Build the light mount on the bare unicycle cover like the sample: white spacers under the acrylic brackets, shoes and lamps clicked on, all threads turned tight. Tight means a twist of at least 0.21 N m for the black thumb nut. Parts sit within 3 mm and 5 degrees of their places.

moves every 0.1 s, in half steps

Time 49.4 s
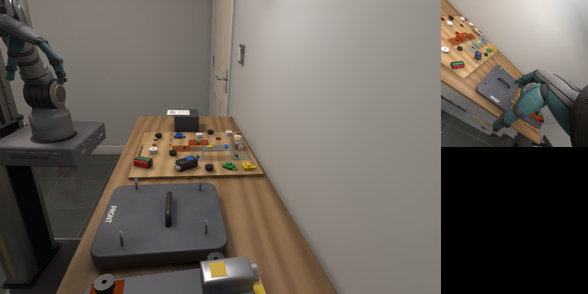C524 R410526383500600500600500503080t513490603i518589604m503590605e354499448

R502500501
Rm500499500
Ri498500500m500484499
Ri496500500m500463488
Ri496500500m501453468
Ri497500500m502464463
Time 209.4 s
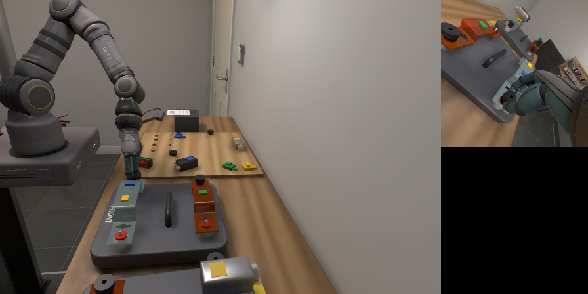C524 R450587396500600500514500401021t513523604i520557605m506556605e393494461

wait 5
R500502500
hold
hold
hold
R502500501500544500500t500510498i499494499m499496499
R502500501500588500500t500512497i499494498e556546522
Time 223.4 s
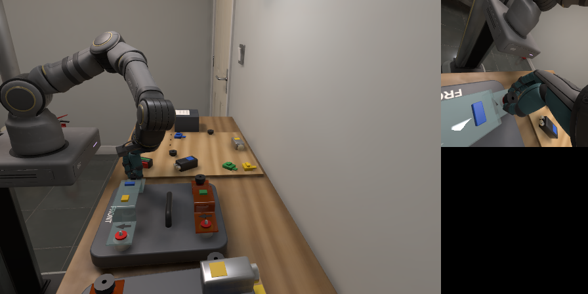C524 R450588396500600499434500575020t512522604i520554605m505555605e427518440

R502496501500492500500t500499500i500500501m500500501
R502496501500490500500i500501500m500501500
Rt500498500i500502500m500502500
R500498500500470500500t500498500i500502500m500502500
R500500500500430500500t500498500i500503500m500503500e498506529
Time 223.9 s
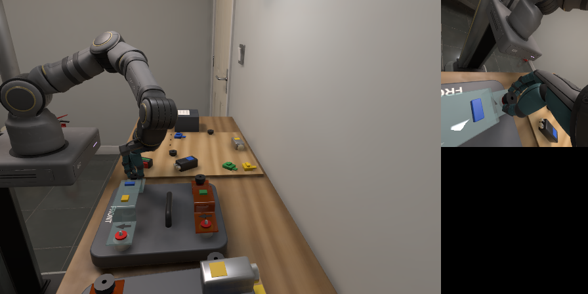C524 R450588396500600499429500570025t512519604i520557605m505557605e427517440

R500500500500388500500t500496500i500505500m500505500
R500500500500366500500t500498500
R500498500500358500500
R500498500500356500500t501500500
R501498498499354502500i500501500
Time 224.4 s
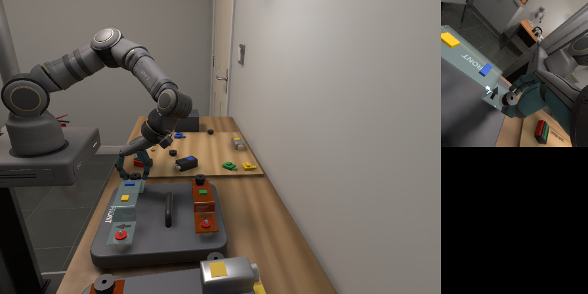C524 R450588396501600500401501489032t512517604i520561605m505562605e422515453

R501500498499354502500
R500500500499380502500
R500500500500424500500
hold
hold
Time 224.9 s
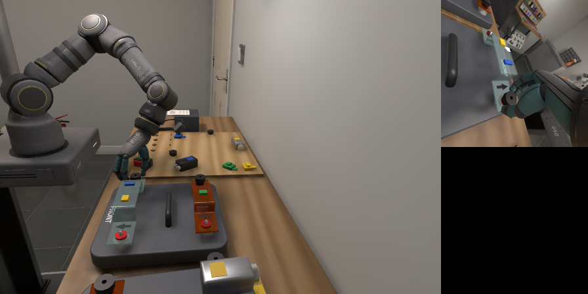C524 R450588396500600500435501424033t513517604i520562605m505562605e410507462

hold
hold
R501500498500504500500t500505500i500495500m501495500
R501500498500506500500
R501502498500506500500t500505500i500495500m500495500
Rt500499500i500495500m500494500
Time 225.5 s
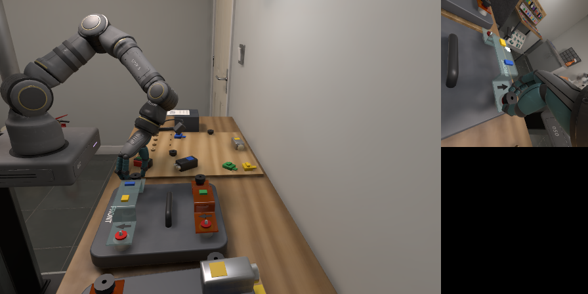C524 R450588396500600500433500426025t513520605i520557605m506558605e410507462

Rt500499500i500495500m500495500
R501500498500508500500i500495500m500494500
R501500498500540500500t501508498i499497499m500497498
R501500498500580500500t502523494i498492497m499491496
R501500498500610500500t504534486i498485494m499485492
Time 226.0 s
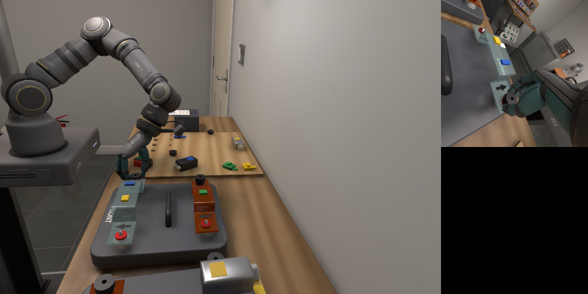C524 R450588396501600500425500434022t513520604i520554605m506554606e414510460

R498500499500622500500t504533486i498485494m499484492
R498500499502624501500i498485494m499483492
R498498499502622501500t505533484i497485494m499482491
R498498499502606501500
R498498499500588500500e522516457
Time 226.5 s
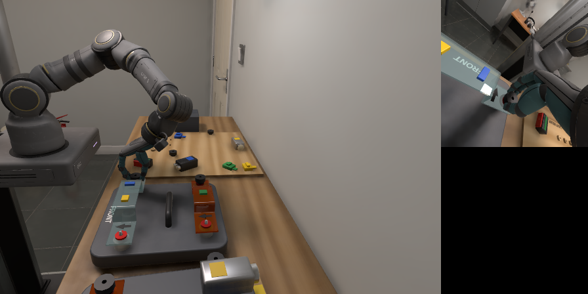C524 R450589396500600500402500520018t511523604i521552605m508555605e425517447

R498498499500576500500
R498498499500570500500
R498498499500568500500t508531487i497487495m496483492
R498498499500564500500t508526490i497490496m496485493
R500498500500546500500t509524491i497491496
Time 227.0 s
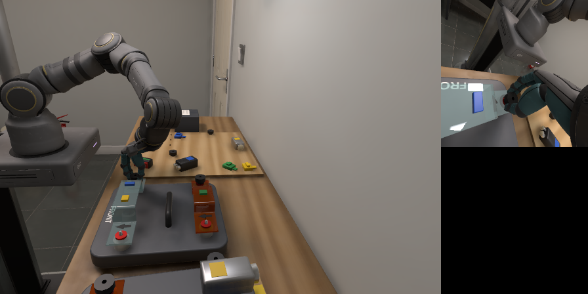C524 R450588396500600499425500566018t510523604i521552605m508555605e427518441

Rt509528489i497489496m497484492
Rt509531486i498487495m498482491
Rt508534484i498484494m498481490
hold
Ri497485494
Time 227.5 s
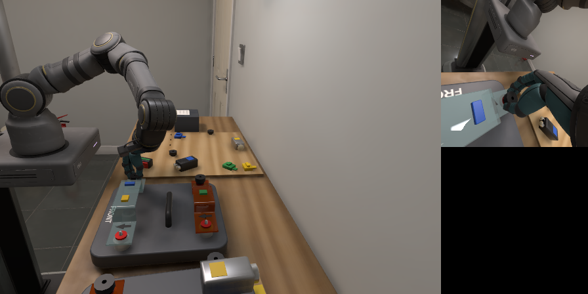C524 R450589396500600500432500574018t512523604i522552605m509555605e427518440

R499498497500498500500t504518494i497493497m497490496
R501498498500492500500t499500500i499500500m499500500
R501496498500490500500t500499500i500501500m500501500
Rt500499500i500501500m501501500
R500498500500468500500t501499500i500502500m501501500
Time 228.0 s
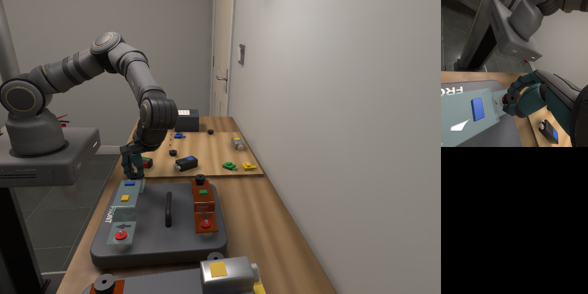C524 R450588396500600500429500571023t511520604i521555605m508557606e427518440

R500500500500424500500t501498500i500502500m500502500
R500500500500380500500t501494500i500507500m499506499e487500557
R502500501500356500500i499506500m498506499
R502498501500348500500t500497500m498503500
R500498500500346500500t501500500
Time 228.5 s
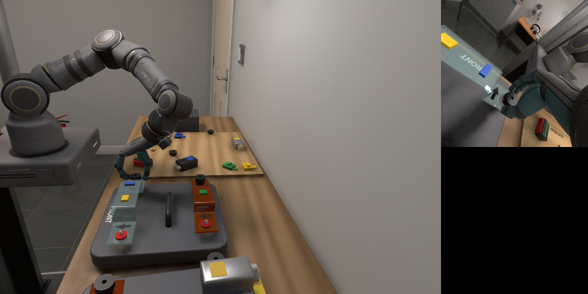C524 R450588396501600500400501492034t512515604i520561605m507563605e424516451

R500498500499346502500t500501500m499499500
R500498500499346502500
R500500500499370502500m499500500
R500500500500418500500
hold
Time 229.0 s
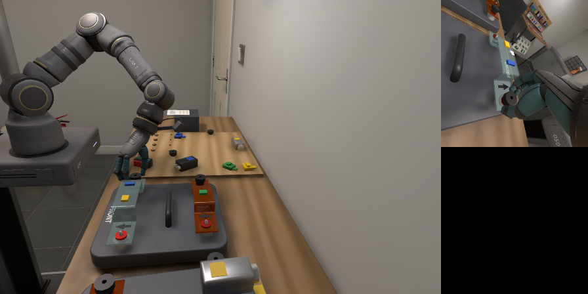C524 R450588396500600501444500417033t513516604i520562605m505562605e408506463

R501500498500490500500
hold
hold
R501500498500504500500t500502500i500498500m500497500
R501500498500508500500t500504500i500496500m500495500
Rt500504500i500496500m500495500
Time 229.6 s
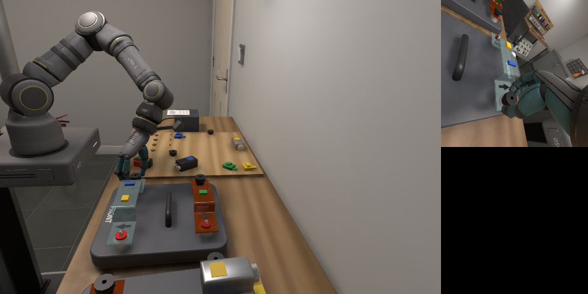C524 R450588396500600500444500417030t513518604i520560605m505560605e408506463

Rt500504500i500496500m500495500
R501500498t500504500i500496500m500495500
Rt500498500i500496500m500495500
Rt500498500i500496500m500499500
Rt500501500i499500500m500499500
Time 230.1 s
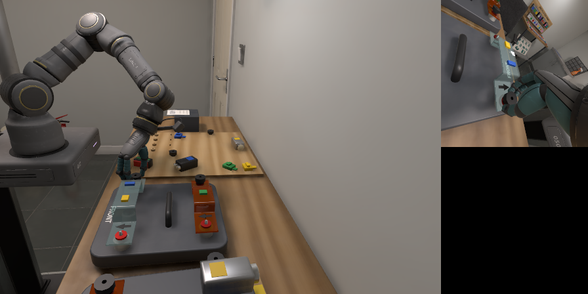C524 R450588396500600500443500418024t512518604i520554605m505555606e408506463

Rt501516497i499494498m500493497
Rt503528491i498488496m499487494
Rm499487494
Rt502526491i498487496m499486494
hold
R500500500500506500500
R500500500500528500500
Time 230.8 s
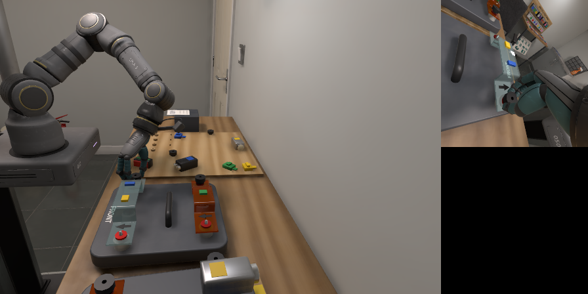C524 R450588396500600500441500419019t513522604i520553605m504553605e408506463

R500500500500552500500
R498500499500572500500
R498500499500580500500t503527489m500485493
R498500499500582500500t505530487i498486495m500484492
R498500499500584500500t507534485i497485494m499482491
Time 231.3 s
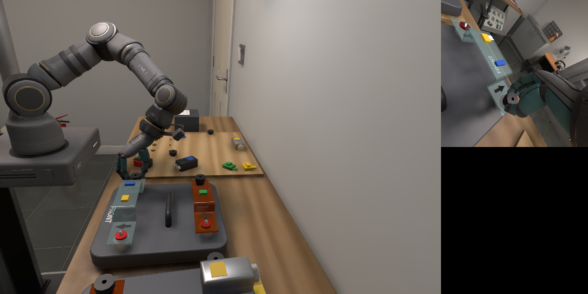C524 R450588396501600500409500458018t508522604i521551605m506555605e417512458

R499500502500584500500t509535484m498481491
R499500502500584500500m499480490
R498500503502584501500
R497498501502580501500i498483493m505484492
R497498501502558501500
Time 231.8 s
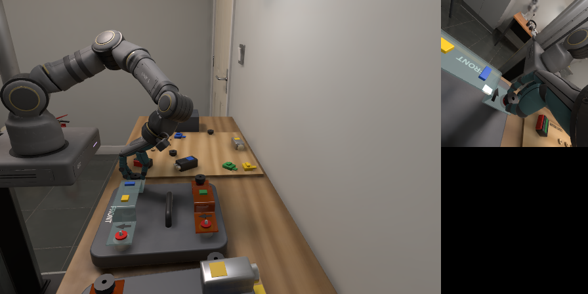C524 R450588396500600500401500515015t507523604i521551605m500551605e424517449

hold
hold
Rt513534484m503483491
hold
hold
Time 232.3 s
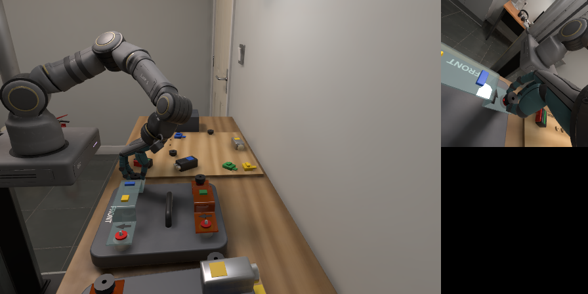C524 R450588396500600500403500523014t506524603i522550605m499551605e425518447

R499498502500518500500t514534484i495484493
R497498501500536500500
R497498501500550500500
R497498501500550500500t515534483i495483492m505483491
R500498500500538500500
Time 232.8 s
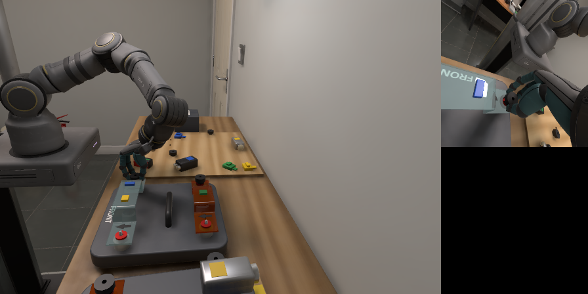C524 R450588396500600500411500546014t506524603i523549604m501552605e427518444

R500498500
Rt516534483i493483491
hold
Rt517534483i492482490
hold
R498498499498498499500t510518494i494489495m502490495
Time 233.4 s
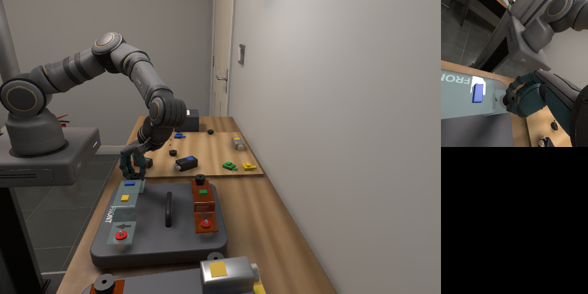C524 R450588396499600500414499551014t506524603i523549604m502553605e427518442

R500498500499494497500t500501500i502498500m500499500e500504509
R502498501498492499500t500499500i503500500m500501500
R501498498500494500500t500499500
R501498498500476500500t501499499i501502499m500501499
R500498500500444500500t501498500i500503500m500502500
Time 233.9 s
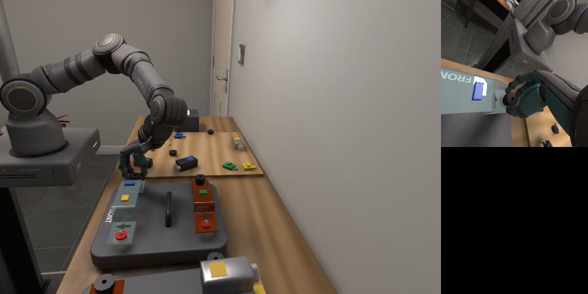C524 R450588396500600500411500546018t505521603i526550604m502555605e427519444

R500500500500412500500t505493501i499511501m501509500
R500500500500396500500t506494501i497511501m501510500
R500500500500408500500t505497501i496508501m503506500
R500498500500442500500m502500500
Rt502501500i497501500
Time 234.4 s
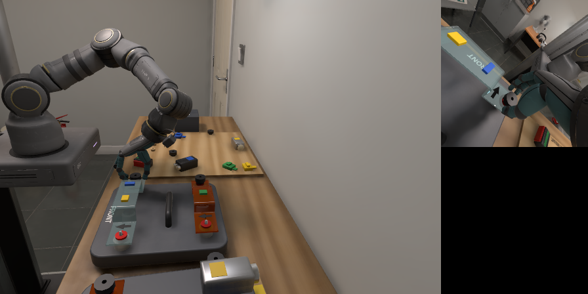C524 R450588396500600500401500487034t511516604i522561605m505564605e422515453

R501500498
Rt501500500
R500500500500500500500
R500500500t500502500i499498500m501497500
R500500500500504500500t500504500i500496500m501495500
R502500501500506500500t500504500m500495500
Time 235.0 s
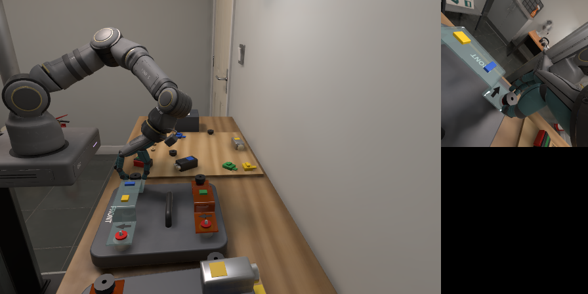C524 R450588396500600500401500485029t512518604i520560605m506560605e422515453

R502502501500506500500t500504500i500496500m500495500
R500500500500504500500t500499500i500496500m500495500
Ri500496500m500495500
Ri500496500m500500499
R501500498i500496500m500501499
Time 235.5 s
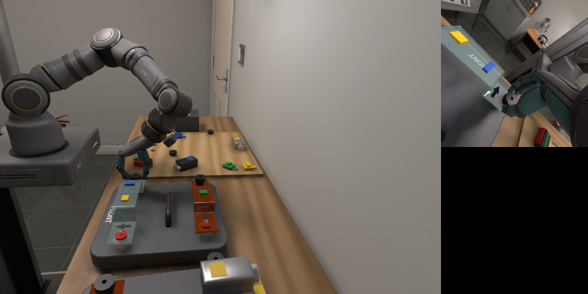C524 R450588396500600500401500488024t512518604i520554605m505555605e422516453

Rt500501500i499500500m500498499
Rt501515497i499494498m500491498
Rt502524493i498490496m499487495
Rt502520494i499491497m499489496
Rt502522493i498489497m499488495
Rt502525491i498488496m499486494
R500500500500504500500
R502500501500526500500
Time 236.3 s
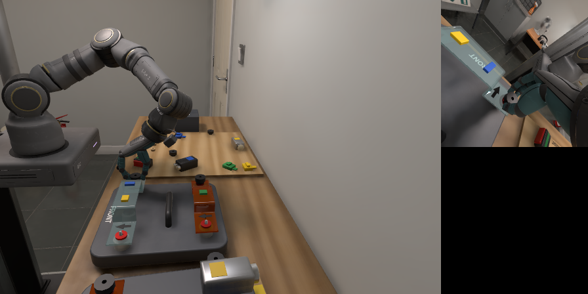C524 R450588396500600500401500488019t513522604i520553605m504553605e422516453

R502500501500550500500
R500500500500570500500t502527490i498487495m501485493
R502500501500572500500t504530487i498486494m500483491
R501500503502554501500t507533485i498485494m499480490
Rt510535484i497485494m499479489
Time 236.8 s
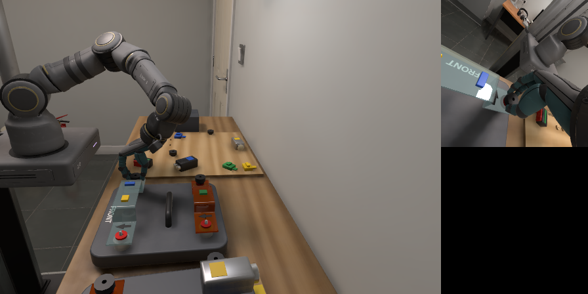C524 R450589395500600499404500528017t506523603i520551604m506555605e426518446

hold
R503498502500504500500t512534484
hold
Rt514534483m499478488
hold
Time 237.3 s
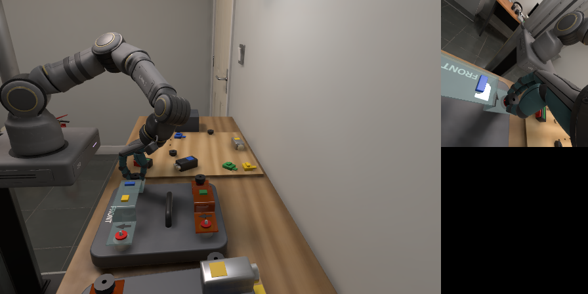C524 R449588395499600500405500532017t506523603i519550604m505555605e426518445

R503500506501514498500t515535483m499477488
R502500505501536498500
R503500504501546498500
Rt514536482i498485493
R504498505500518500500
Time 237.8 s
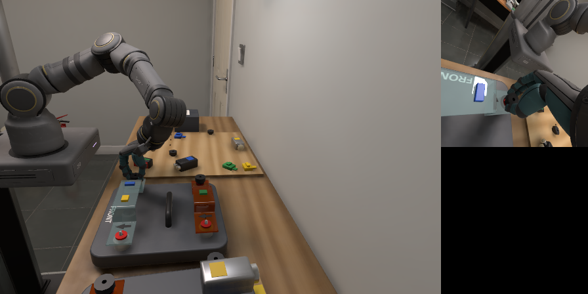C524 R449588395500600500413500549017t508523604i520550604m505555605e427518443

hold
hold
hold
Rt510528488i496488495m501483491
Rt504510498i498496499m501494498
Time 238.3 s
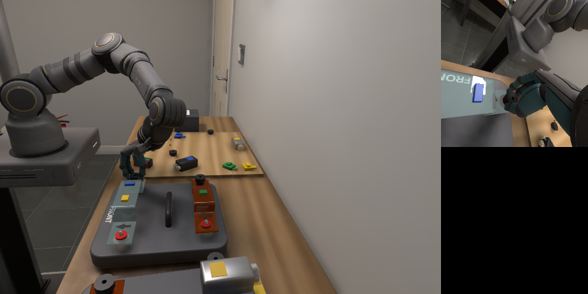C524 R450588396500600500414500551016t510523604i523551604m504554605e427518443

R500496500t500499500i499500500m499500500
Rt499499500i500501500m498500500
Rt500498500i500501500m499501500
R502494501t501498500i500502500m500502500
R502468505500498500500t501495500i500506500m500505500
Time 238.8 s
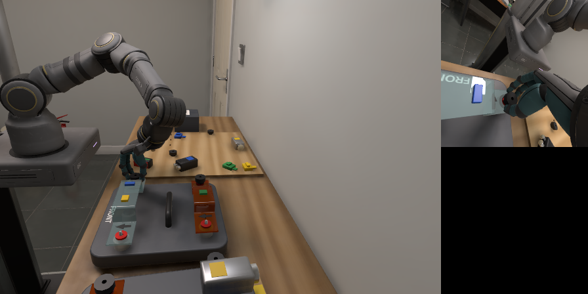C524 R450588396500600500414500551022t509520604i523554605m504557606e427518443

R504446514500494500500t502491500i499513500m501510499e486480517
R509450542500478500500t502492500i497515499
R516478573500460500500i497509500
R523508611500442500500t502498500i498502500m501502500
R528524635500430500500
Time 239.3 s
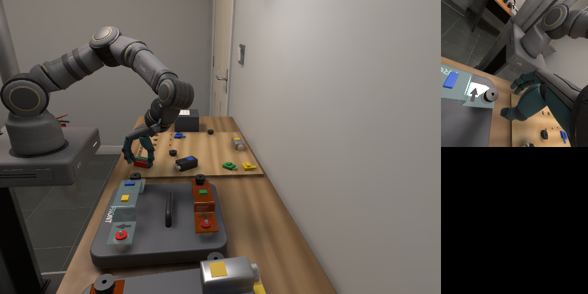C524 R452582406500600500406500535043t512512604i520568605m505567605e422514451

R530530647500422500500
R531532650500418500500
R531530650500418500500
R531530650500418500500
R531528650500420500500
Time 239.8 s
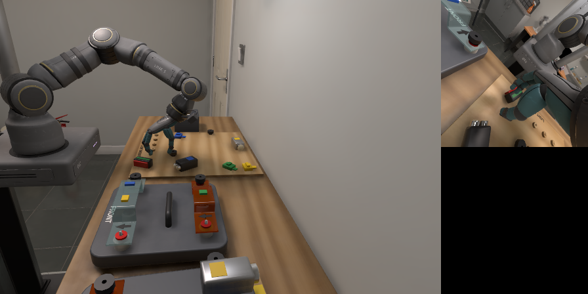C524 R458588437500600499402500478043t513511604i520567605m505567605e413516468

R528528642502424501500e467534555
R522530616502438501500
R518532583503456499500
R511524545501476498500
hold
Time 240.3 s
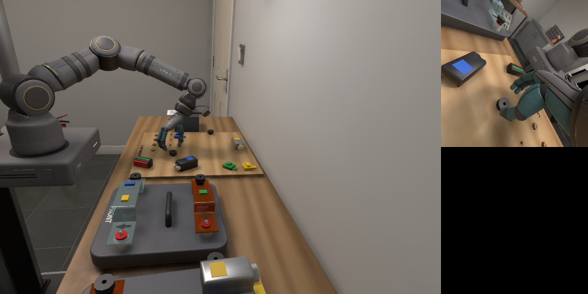C524 R463594459500600500419500441043t513511604i520567605m505567605e408522476

hold
hold
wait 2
R500498496
hold
R500498496
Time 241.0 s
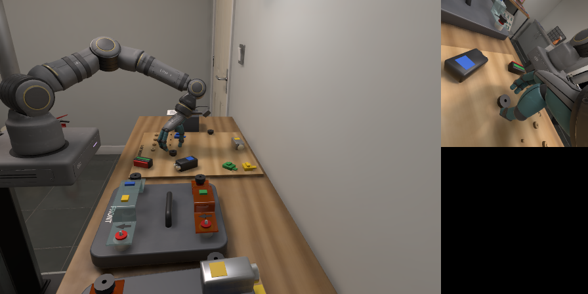C524 R463595460500600500420500439043t513511604i520567605m505567605e408522476

hold
hold
R501510498t500506501i500496501m500495500
R501522498502498501500
R501528498i500495500m500495500
R501524498t500505500i500494500m500495500
